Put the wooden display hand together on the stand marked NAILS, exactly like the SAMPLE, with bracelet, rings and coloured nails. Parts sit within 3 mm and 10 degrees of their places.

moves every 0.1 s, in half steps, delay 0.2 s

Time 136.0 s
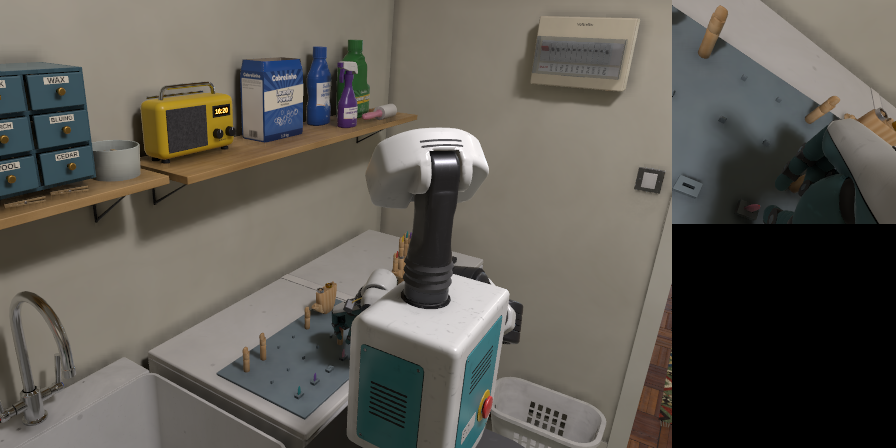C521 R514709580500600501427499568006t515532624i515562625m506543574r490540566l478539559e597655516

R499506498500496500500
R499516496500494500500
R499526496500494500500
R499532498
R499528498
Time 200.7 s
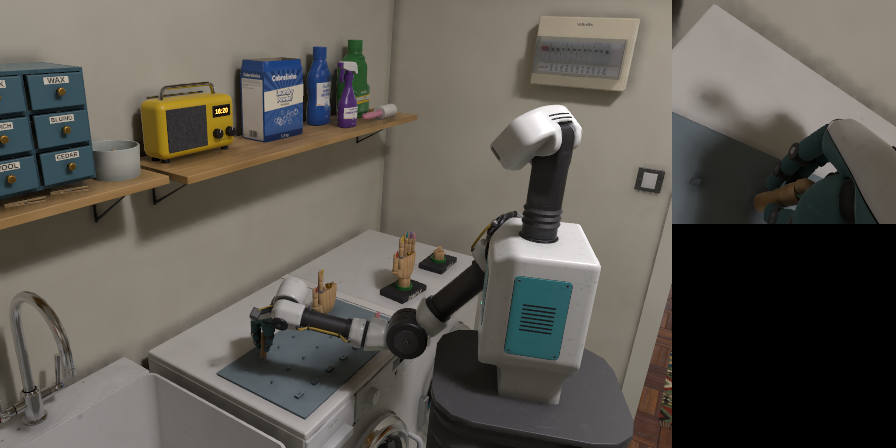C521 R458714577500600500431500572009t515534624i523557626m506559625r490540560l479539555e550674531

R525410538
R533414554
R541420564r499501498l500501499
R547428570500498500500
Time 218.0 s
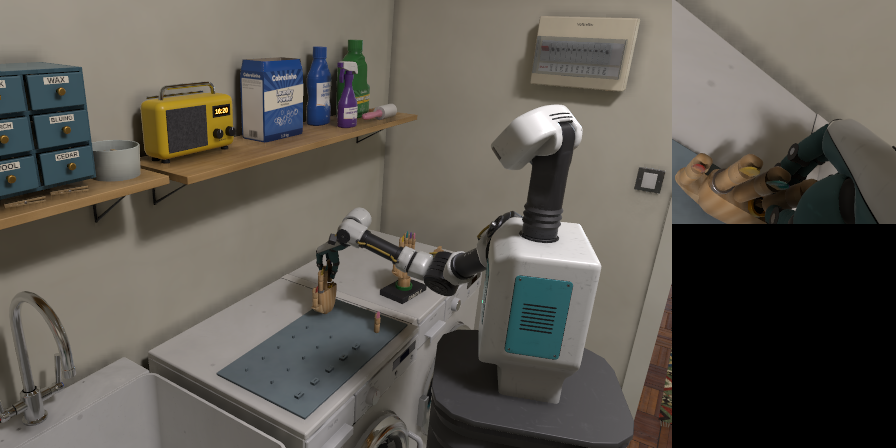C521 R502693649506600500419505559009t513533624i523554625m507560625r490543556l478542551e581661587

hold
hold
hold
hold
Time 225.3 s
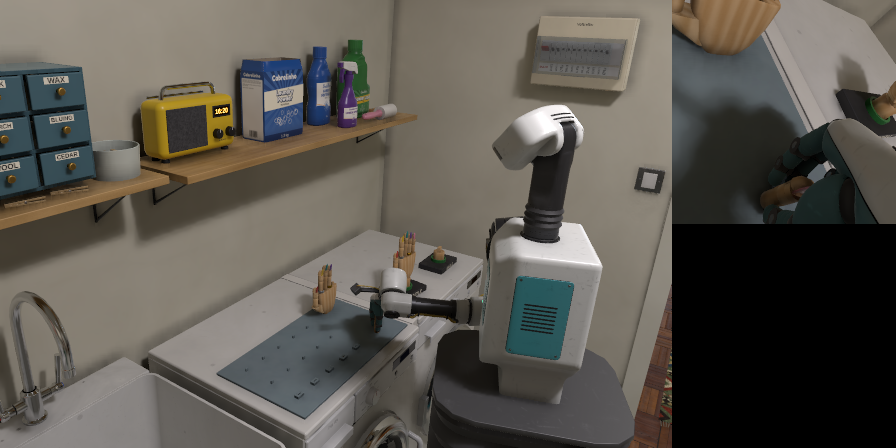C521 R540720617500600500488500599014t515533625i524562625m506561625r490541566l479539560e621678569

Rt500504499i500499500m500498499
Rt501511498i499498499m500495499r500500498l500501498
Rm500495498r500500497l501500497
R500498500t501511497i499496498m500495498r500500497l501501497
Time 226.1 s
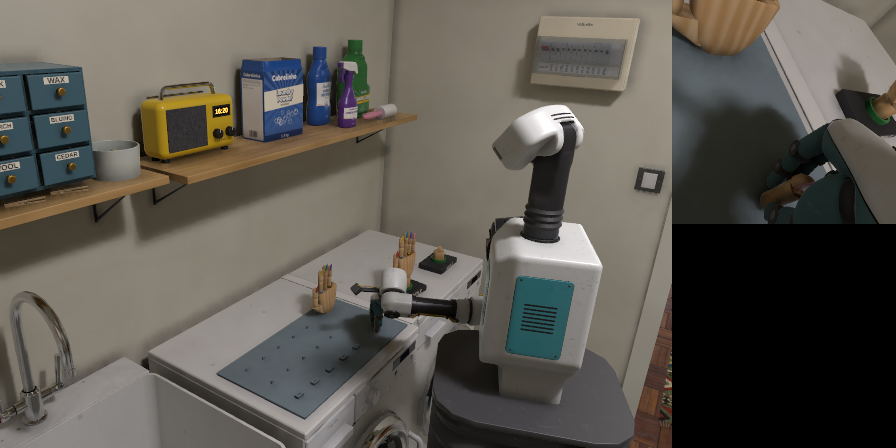C521 R540720617500600500488500599010t515535624i524559625m506560626r490541562l479540556e621678570

Ri499495498l500500498
Rt501512496r500501497l500501498
Rm499493497l500501498
hold
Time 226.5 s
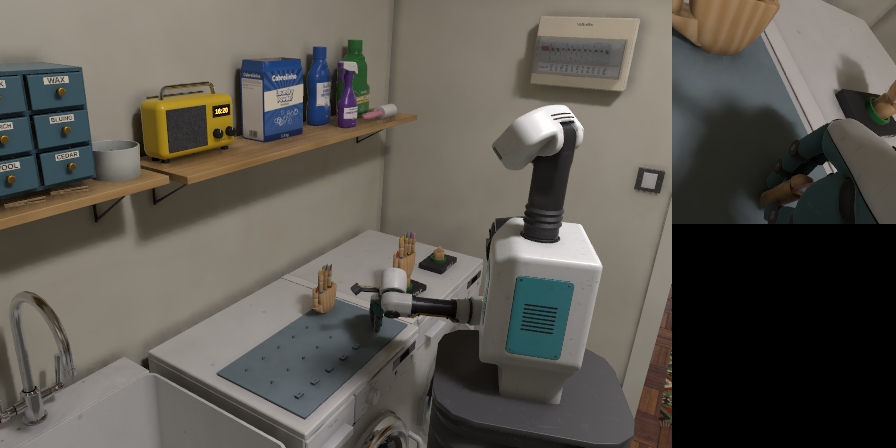C521 R540720617500600500488500599010t515535624i524559625m507560625r490541559l479540553e621678570

R499490497i499494498r499501499l500501499
R499480497t501512496
R499464504498498496500r500501499
R499446516493496488500t501513496r500501499
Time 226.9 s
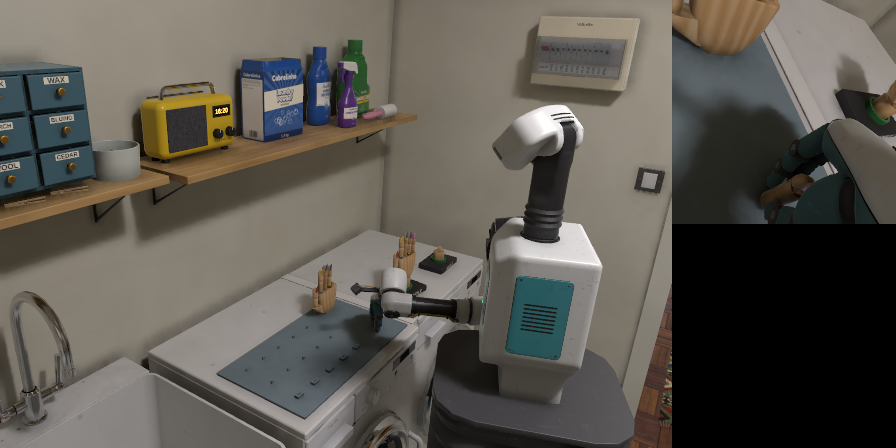C521 R540719617500600500488500599009t515535624i524559625m506560625r490542557l478541551e621677570

R499434533490492483500i499493498m500492497
R501434552490488483500
R500440568491484484500
R497446575491480489500
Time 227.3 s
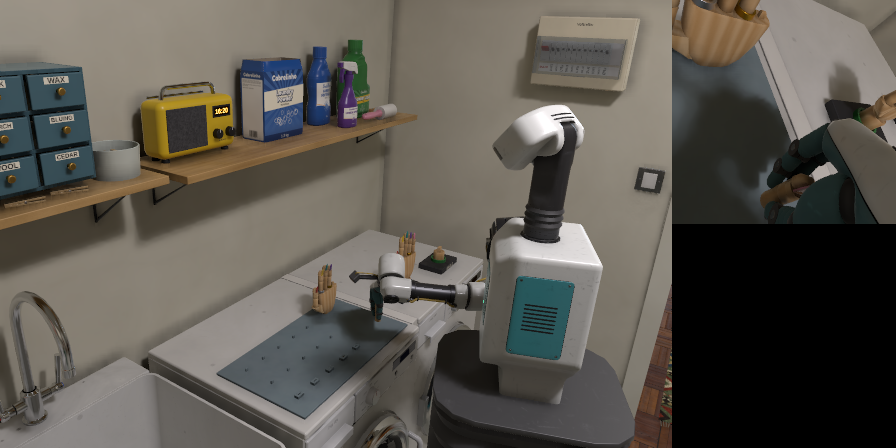C521 R540710620506600496486505599009t515535624i524559625m506560625r490543556l478542551e620670580

R489448580491476492500
R479452580493472496500
R467458574493472500500
R456464565494472501500
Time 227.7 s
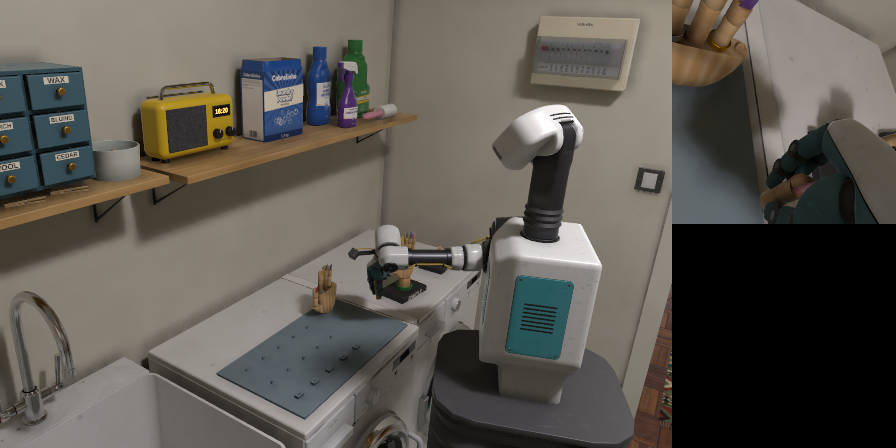C521 R540699636517598491473514595009t515535624i524559625m506559625r490543556l478542551e619649597

R445472549495472504500
R434480537498472506500
R424484526502472508500
R413490514502474511500
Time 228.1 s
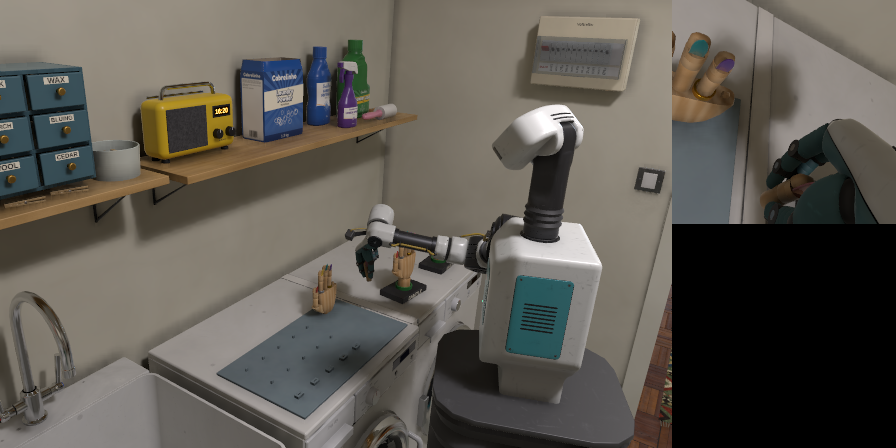C521 R532691650518598489454518587009t515535624i524559625m506559625r490543556l478542551e606652597

R410498504505474513500
R411508495509476518500
R434516491511484520500
R465520491509492518500
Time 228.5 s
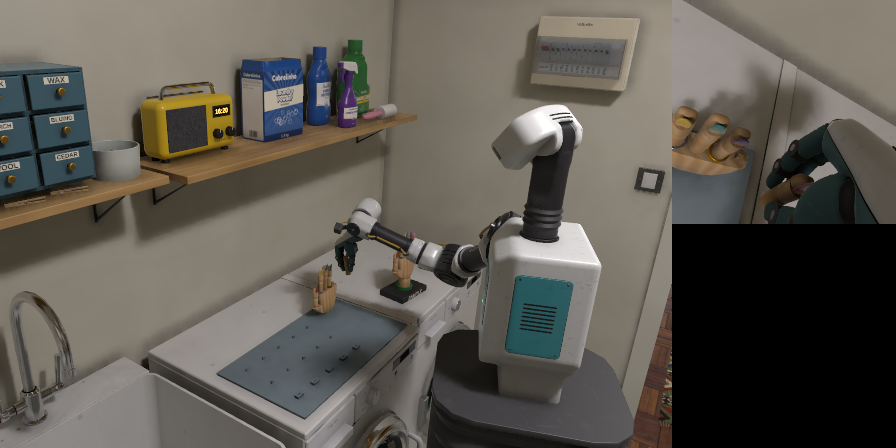C521 R515690655513599492436514576009t515535624i524559625m506559625r490543556l478542551e586657592

R490518493508496513500
R499510494
R501502496
hold
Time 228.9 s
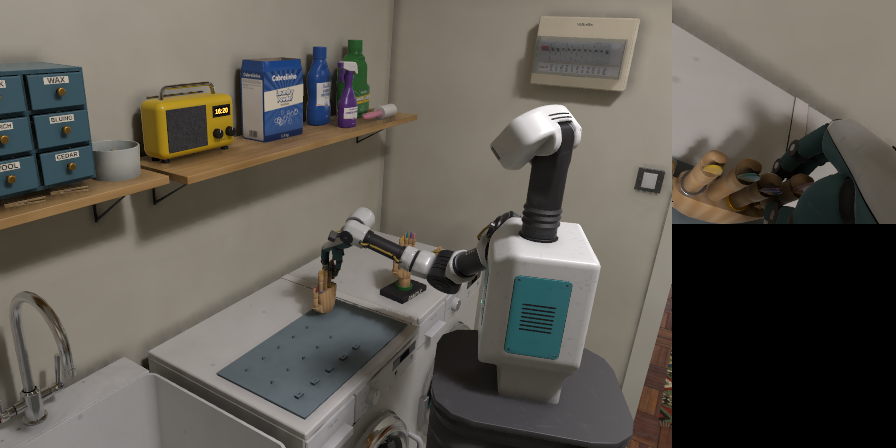C521 R505694654501600499429502571009t515535624i524559625m506559625r490543556l478542551e584660588

hold
hold
hold
hold
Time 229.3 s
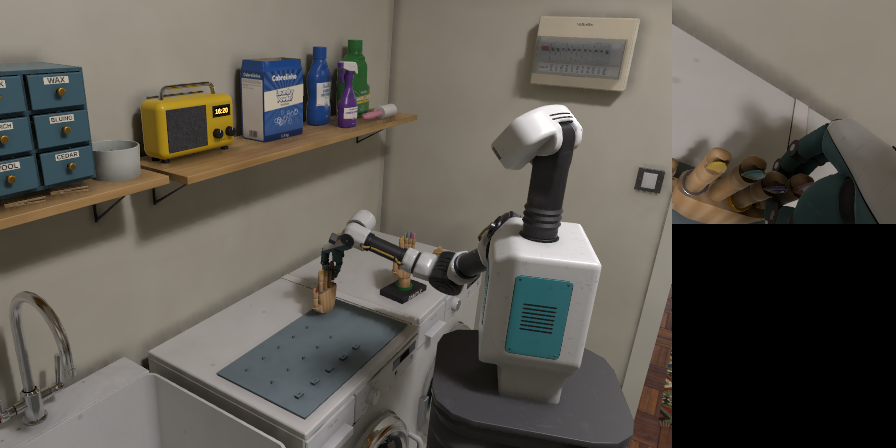C521 R505694654501600500429500571009t515535624i524559625m506559625r490543556l478542551e585661588

hold
R503496495
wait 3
R504498498502508504500
R507500497504514508500
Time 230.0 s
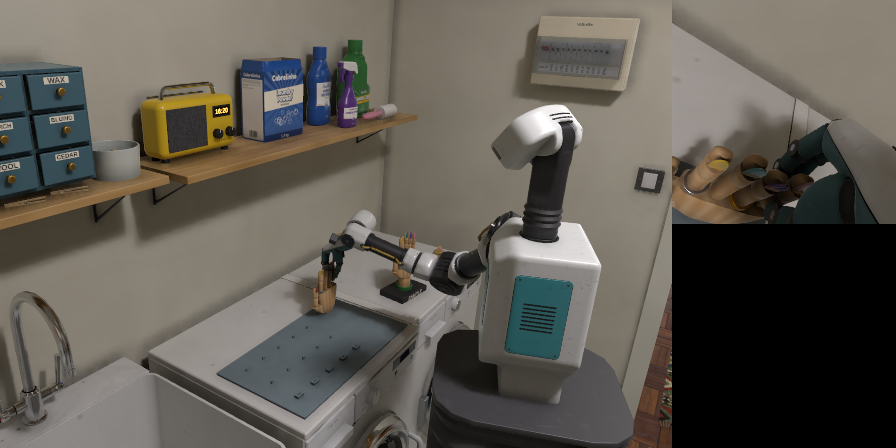C521 R505695654501600500429500571009t515535624i524559625m506559625r490543556l478542551e585661588

R505502496504510505500t502514496
R502502497
R501504496
R501508496
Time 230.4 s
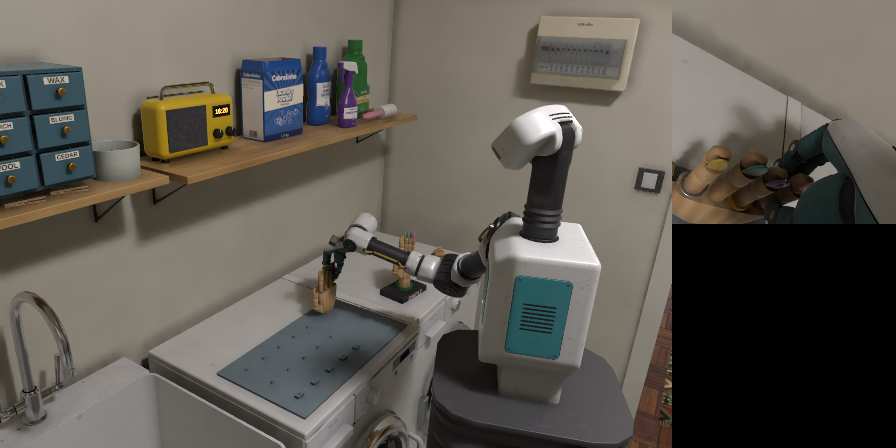C521 R506695654498600502434497575009t515535624i524559625m506559625r490543556l478542551e587663588

R502510497
R501510498
R501504498
hold
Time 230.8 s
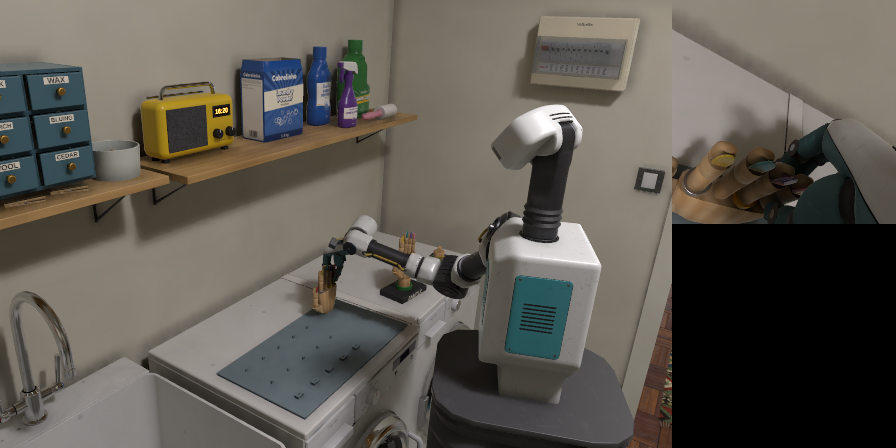C521 R506698654498600502434497575009t516535625i524559625m506559625r490543556l478542551e587663587

hold
Rt501507498i499496499m500496498
R502496497t500499500i500499500m500499500
Rt500498500i500502500m500502500
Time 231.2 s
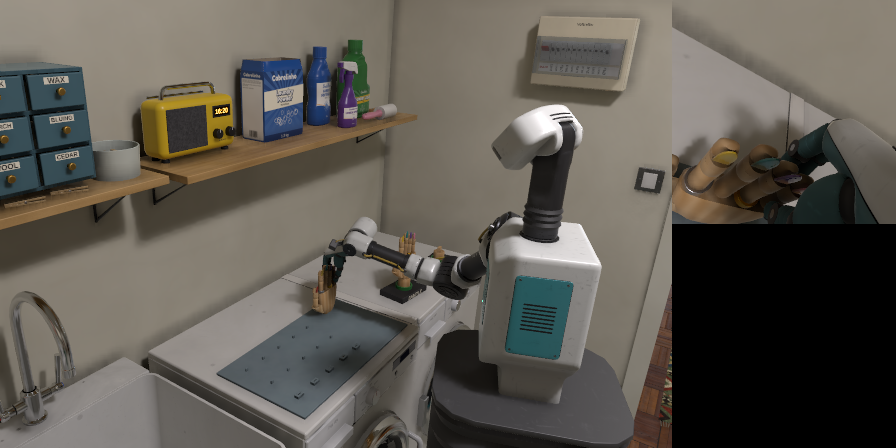C521 R505698654498600502434497575009t516535625i524559625m506559625r490543556l478542551e587664587

Rt500496500i500504500m500504500
Rt500492500i500509500m500509500r500499502l500499501
R499496497i499508500m500508500r500497503l501498505
Rt500496500i499504500m500503500r500498506l500499503
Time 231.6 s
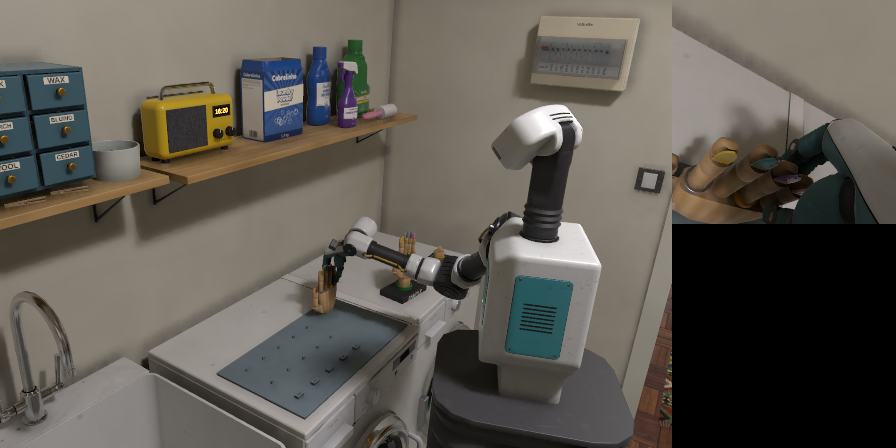C521 R506698654498600502434497575014t515532625i525561625m506562625r490543556l478542551e587663587

Rr500499504l501498503
Ri500499500l501498503
Rr500500502
Rr500500502l500500502
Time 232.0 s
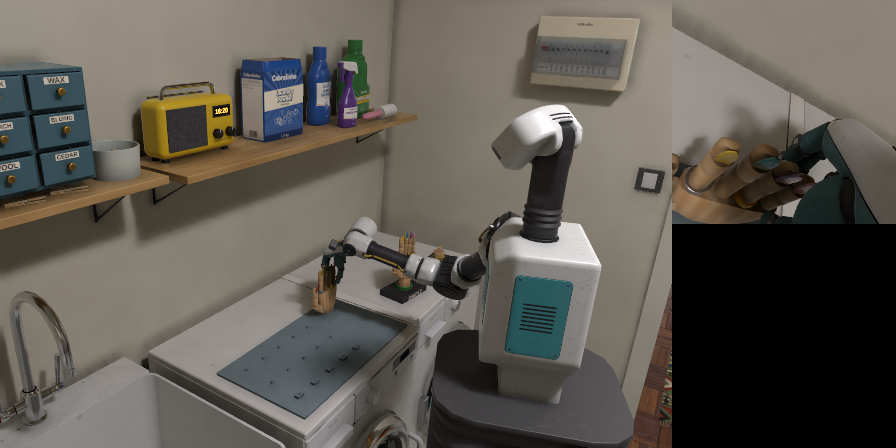C521 R505698654498600502434497575027t515526625i524568625m506568625r490540561l478540555e587664587

Rr500500502
Rr500500502l500500501
Rr500500502l500500502
hold
R502492497
R502480497
R501464498
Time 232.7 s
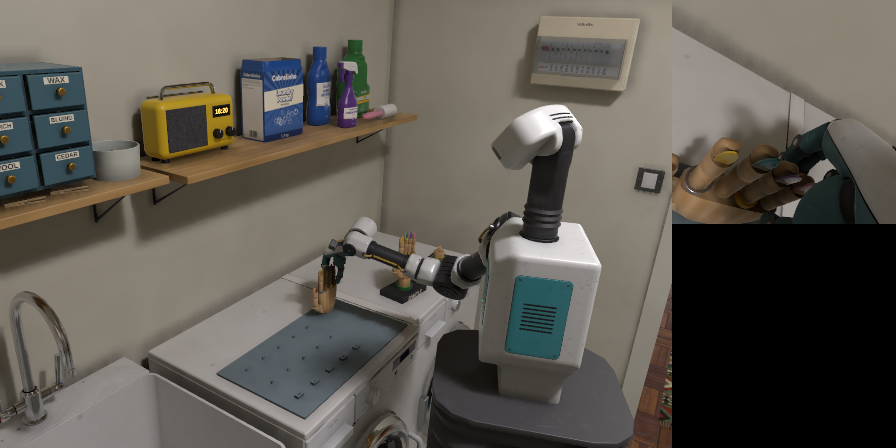C521 R505698654498600502434497575027t515526625i524567625m506567625r490540566l478539560e587664587

R501440498
R501424496
R501430498
R502452497
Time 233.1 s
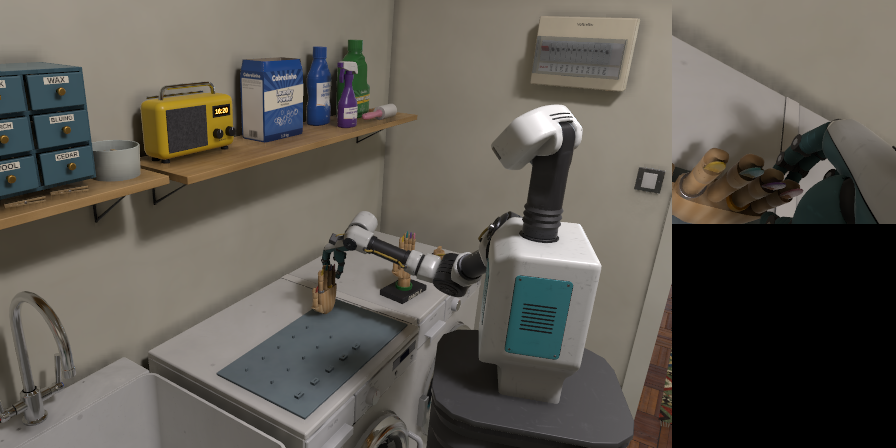C521 R506692654498600502434497575027t515526625i524567625m506567625r490540566l478539560e588662589

R501472498
hold
hold
hold
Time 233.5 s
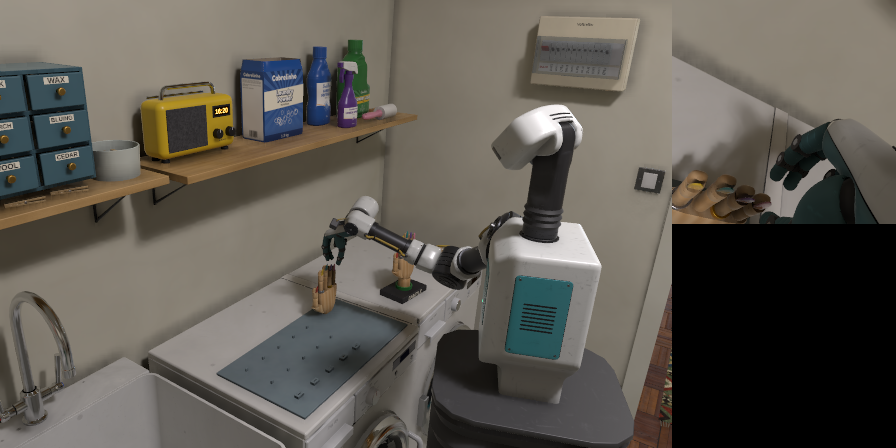C521 R506681654497600502434497575027t515526625i524567625m506567625r490540566l478539560e587658591

hold
Rt500499500i500502501
Rt499491501i500511502m500506501r500500503l501500501
Rt499478502i499523502m499519503r499502527l501498514
Rt500469499i498532498m498530501r496528551l499510538
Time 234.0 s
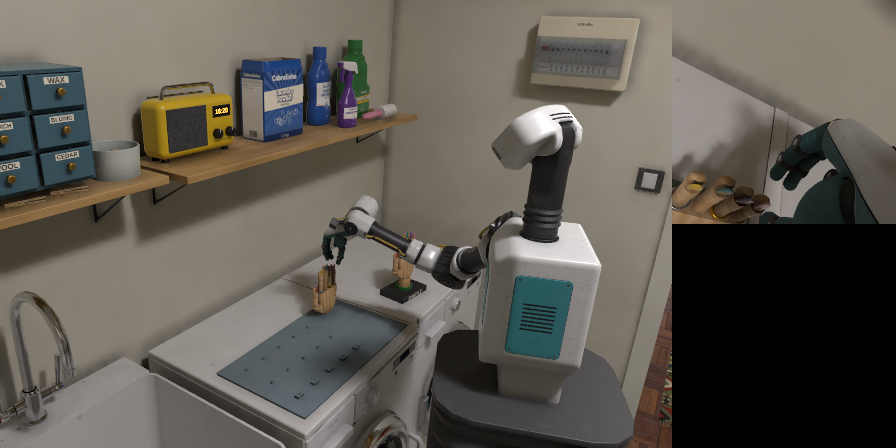C521 R506682654498600502434497575028t515525625i524569626m506568625r490540566l478539560e587658591

Rt501472496i497523497m498531498r496553549l493542545
Ri498514497m499519498r498561525l492562526
Rt500492498m499509498r501533506l495549504
Rr501516498l499526493
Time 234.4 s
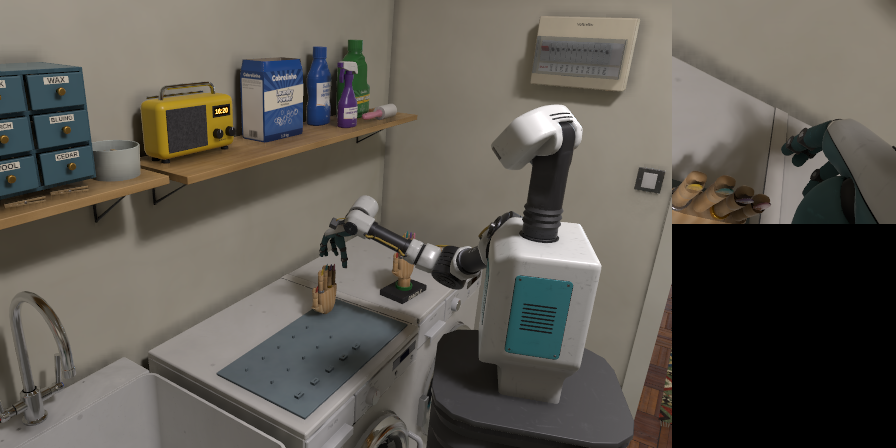C521 R506682654498600502434497575094t515493624i521602625m505601626r486578622l475564607e587658591

Rr501508498
Rl500505498
hold
hold
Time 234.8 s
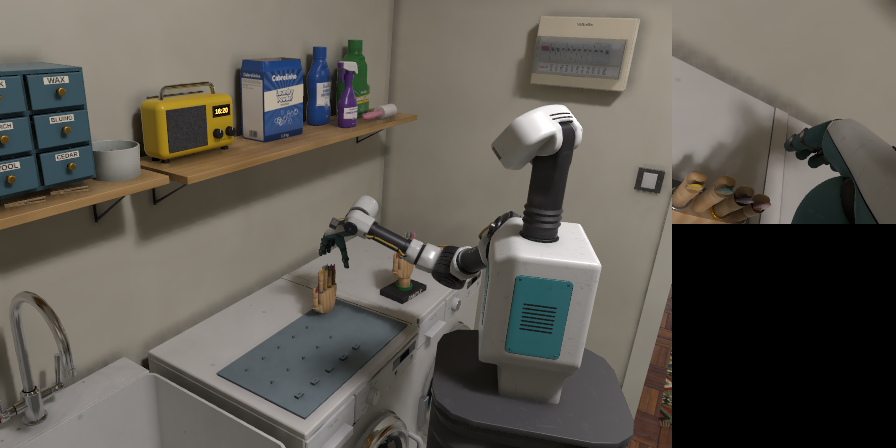C521 R506682654498600502434497575096t515487623i521606624m504606625r488606622l472603603e587658591

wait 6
B499498500
B499495500
B498492499
B496488498
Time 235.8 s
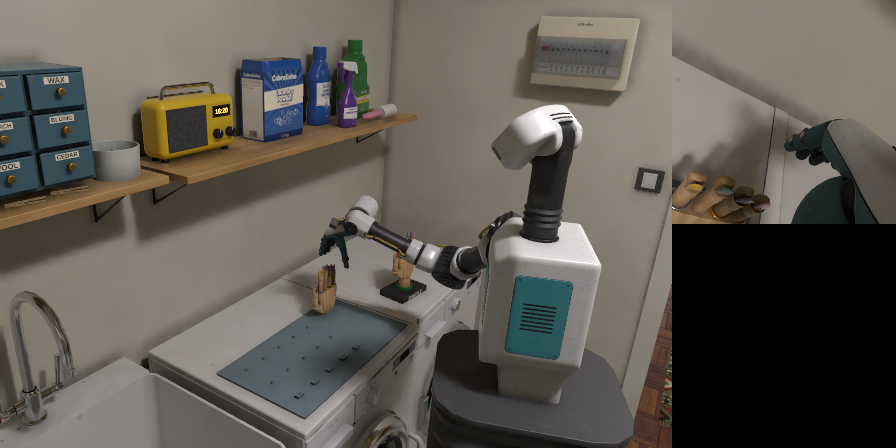C521 R506681654498600502434497575096t515488623i521606624m504606625r488607621l472604602e587658591

B495484498
B495481498
R502496497 B494477497
B492474496
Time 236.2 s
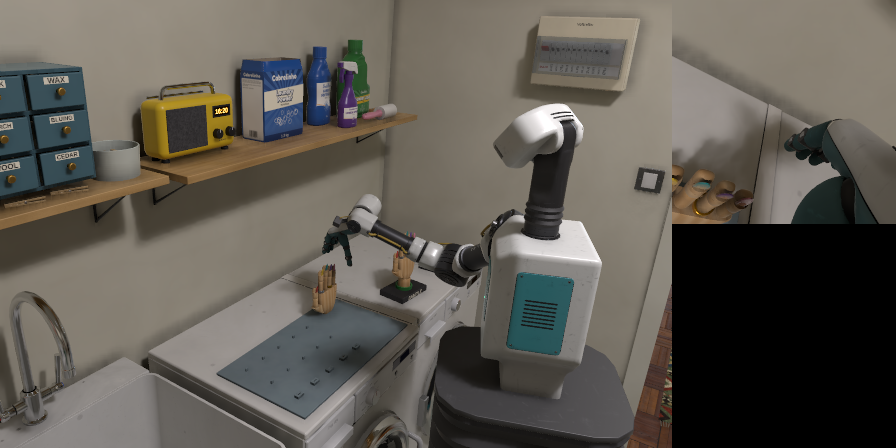C521 R509682659498600502434497575096t515488623i521606624m504606625r488607621l472604602e590658596

B491471496
B491468496
B491465495
B490464495
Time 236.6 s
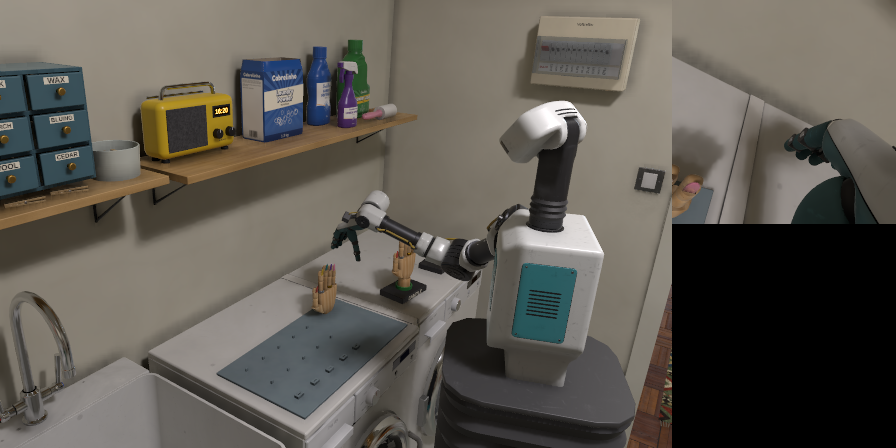C521 R517682670498600502435497576096t515488623i521606624m504606625r488607621l472604602e597658606

B489462495
B488460495
B488458495
B488457494
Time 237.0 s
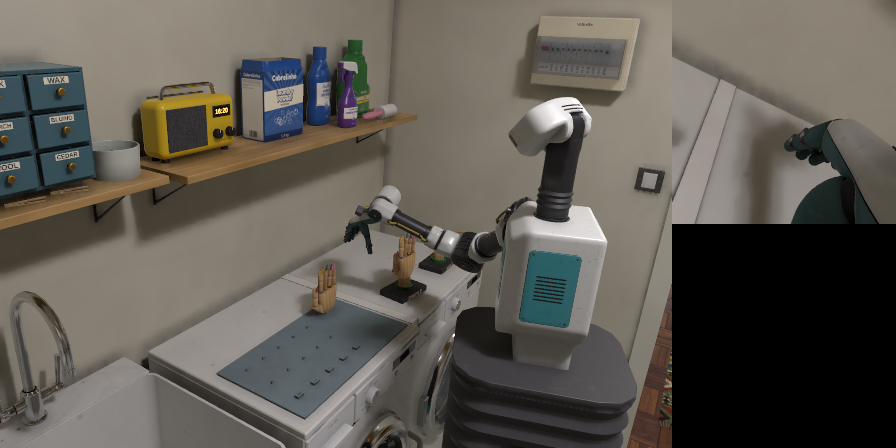C521 R529682687498600502436497577096t515488623i521606624m504606625r488607621l472604602e610658624

B488457494
B487457494
B487456494
B488457495
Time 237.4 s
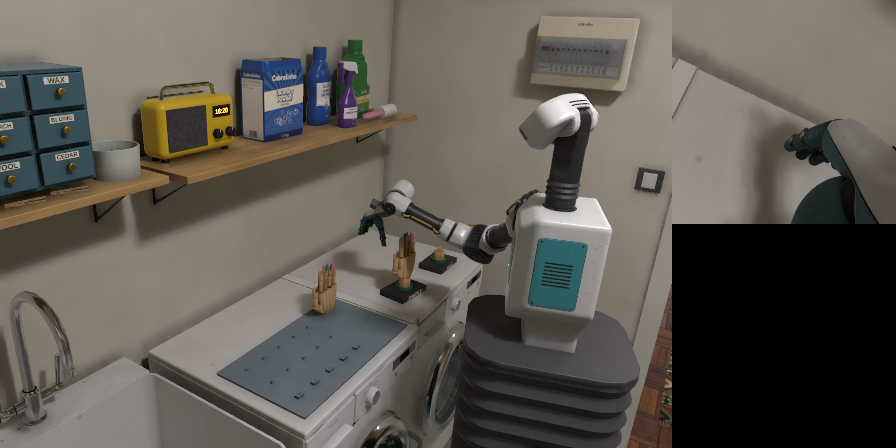C521 R541682703498600502438497578096t515488623i521606624m504606625r488607621l472604602e619658637

B488458495
B488459494
B489461495
B490463495
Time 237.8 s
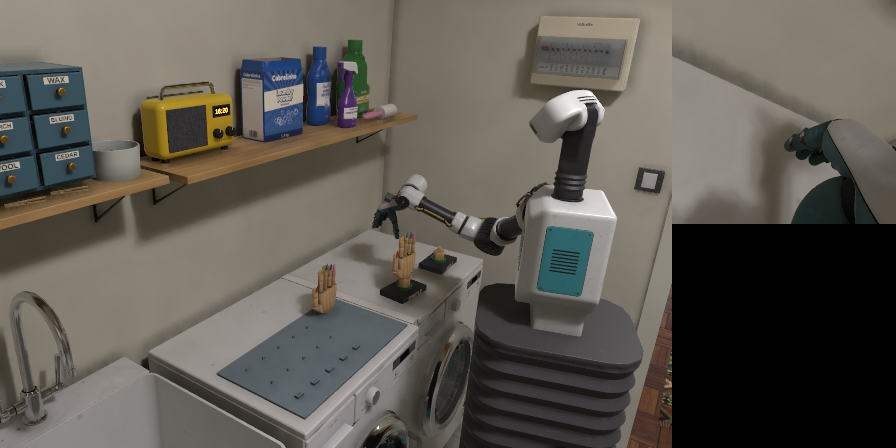C521 R555682721498600502439497579096t515488623i521606624m504606625r488607621l472604602e632658654

B490465495
B490467496
B491470496
B492472496
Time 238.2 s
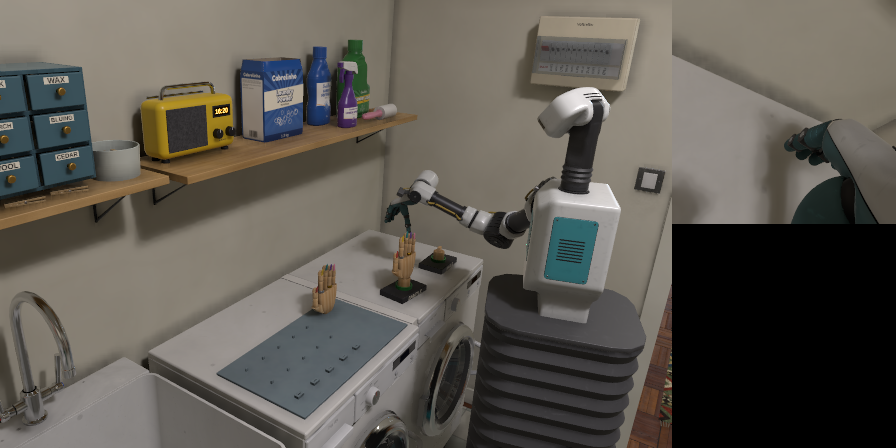C521 R567682737498600502440497580096t515488623i521606624m504606625r488607621l472604602e643658668

B493475497
B494479497
B495483498
B496486498
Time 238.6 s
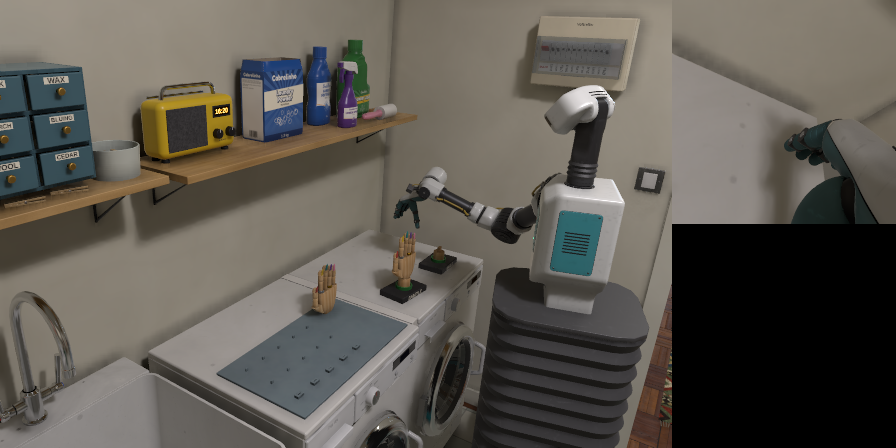C521 R576682748498600502441497581096t515488623i521606624m504606625r488607621l472604602e652658678

B498490499
B499494499
hold
hold
